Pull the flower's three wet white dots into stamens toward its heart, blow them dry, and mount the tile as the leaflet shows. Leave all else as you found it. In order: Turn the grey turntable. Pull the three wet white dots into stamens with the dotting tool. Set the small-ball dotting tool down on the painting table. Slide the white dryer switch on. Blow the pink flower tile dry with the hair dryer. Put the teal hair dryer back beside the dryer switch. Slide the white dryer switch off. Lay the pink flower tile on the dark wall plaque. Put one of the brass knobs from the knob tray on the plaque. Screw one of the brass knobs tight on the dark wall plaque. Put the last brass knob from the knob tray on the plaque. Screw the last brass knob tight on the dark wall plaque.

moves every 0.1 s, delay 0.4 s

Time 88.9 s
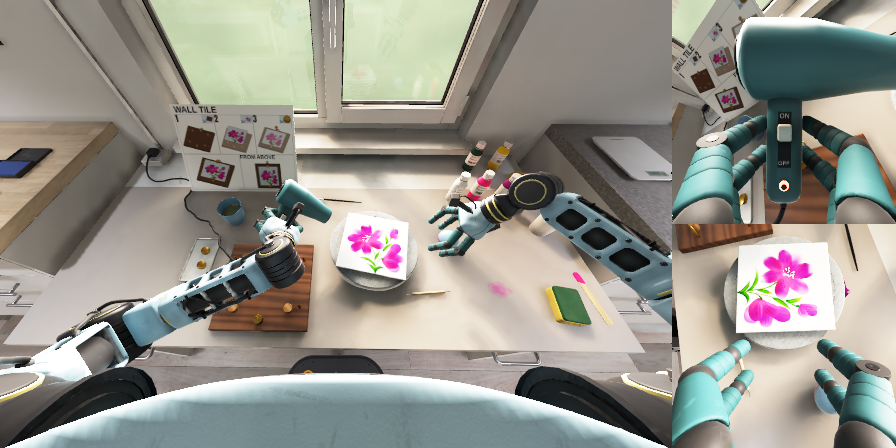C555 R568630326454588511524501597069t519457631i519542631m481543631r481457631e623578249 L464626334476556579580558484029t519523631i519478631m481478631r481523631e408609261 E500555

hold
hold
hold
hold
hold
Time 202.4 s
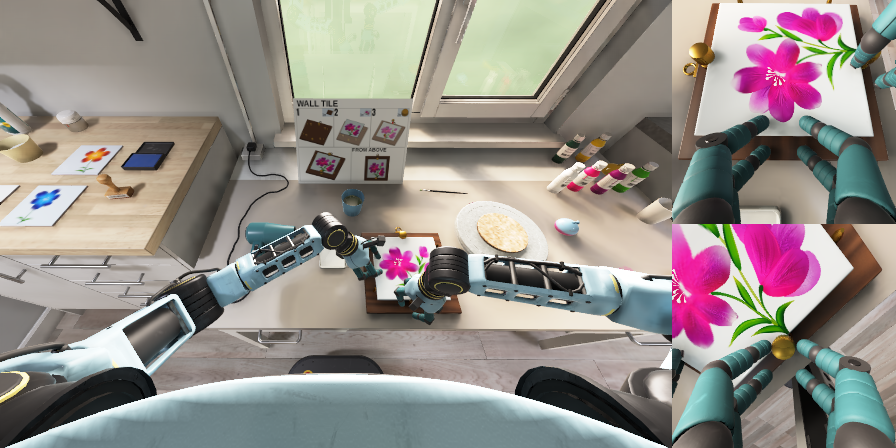C555 R550649290500600501568501427023t518481631i519520631m481520631r481480631e617570263 L526652319556583500499500400030t519523631i519477631m481477631r481523631e432604276 E500555

Rt500507498i500492497m500493498r500507497
Rt500511497i500486495m500488496r500512495 Lm500499501r500506502
Rt500511496i500484494m500487495r500513494
R499500500500505500500t500512496i500483494m500490496r500510496
R498500501500514500500
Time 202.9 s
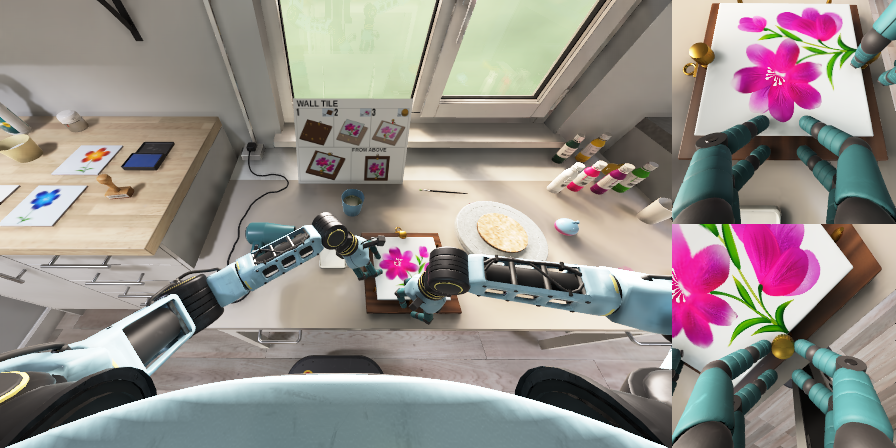C555 R550649290500600501568501427022t518480631i519518631m481517631r481485631e617570263 L526652319556583500499500400030t519523631i519477631m481477631r481523631e432604276 E500555

R496500504500530500500 Lm500498501
R495499507500548500500
R495499509500562500500
R497499511500570500500
R499499511500572500500
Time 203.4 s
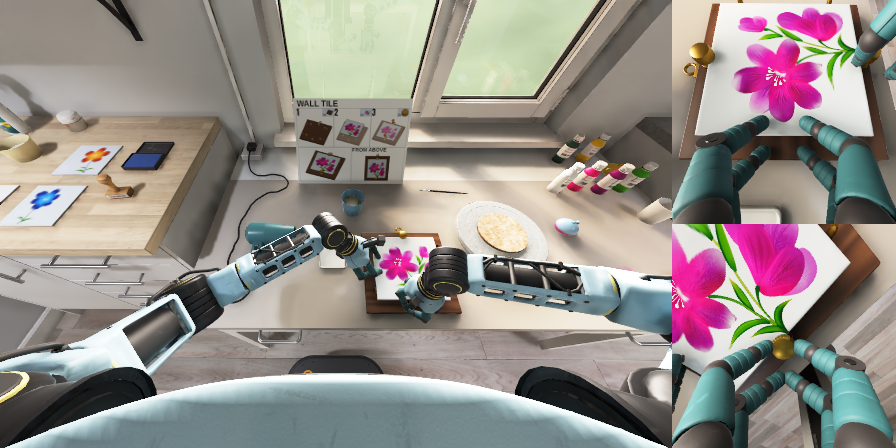C555 R549649290500600501562501421018t518483631i519517631m481507627r481495627e617570263 L526652319556583500499500400030t519523631i519477631m481477631r481523631e432603276 E500555

R502499511500573500500e498504500
R504500511500572500500
R507500510500572499500
R508499508500572499500
R510499506501573499500
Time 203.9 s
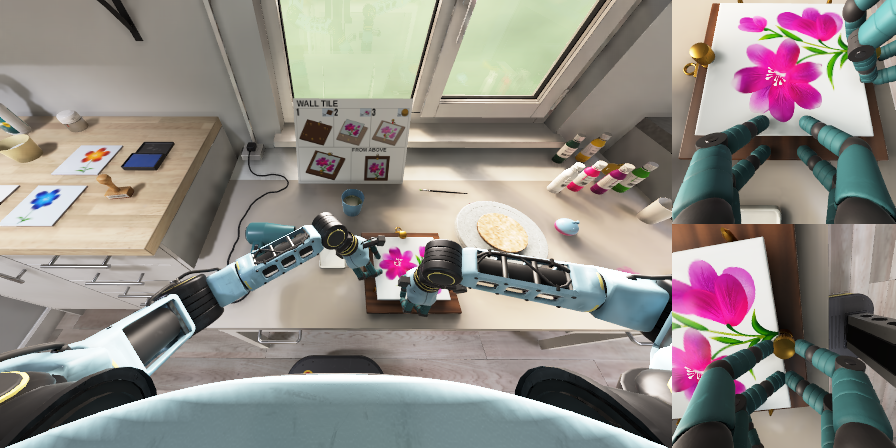C555 R548649294500600500476500403018t518483631i519518631m481507627r481495627e615573264 L526652319556583500499500400030t519523631i519477631m481477631r481523631e432603276 E500555

R511499504501573499500 Lm500498501
R512499501501573499500t500509497i500483493
R512499499500572500500
R512499497500572500500
R510499494500572500500 Lr500506501
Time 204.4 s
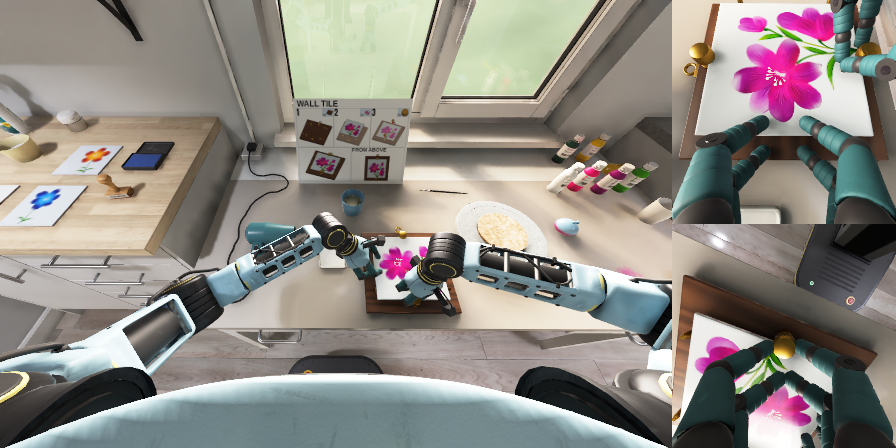C555 R552649297500600500404500472018t518483631i519518631m481507627r481495627e616575262 L526652319556583500499500400030t519523631i519477631m481477631r481523631e432604276 E500555

R509499492500572499500e506495490
R507499490500573499500
R506499489500573500500
R503499488500573500500i500484494m500496498r500504499
R501499488500572500500 Lm500497501
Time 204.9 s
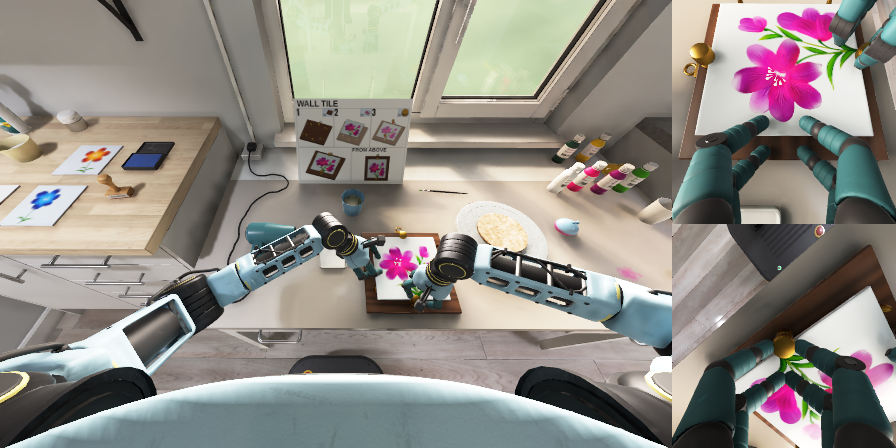C555 R556649296500600500428500569018t519483631i519517631m481507627r481495627e618575257 L526652319556583500499500400030t519523631i519477631m481477631r481523631e432604276 E500555

R498499488500572500500
R496499488500572500500i500485494 Lm500497500
R493499490500573500500
R491499492500573500500t500509497
R491499494500565500500m500496499r500503499e496508499 Lm500497501
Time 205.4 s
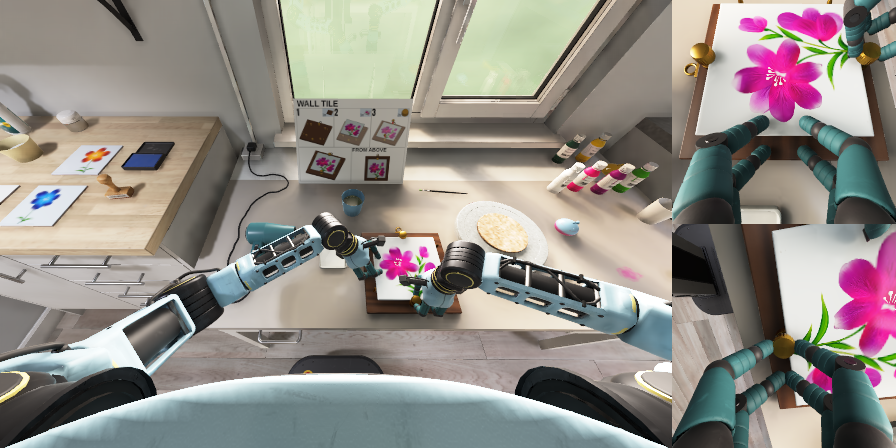C555 R557649292500600500524501597018t519483631i519517631m481507628r481495627e620574253 L526652319556583500499500400030t519523631i519477631m481477631r481523631e432604276 E500555

R492499496500552500500 Lm500497501
R495499498500535500500
R497499499500519500500
Ri500487495m500497498r500503498 Lr500506502
R499499499t500509497
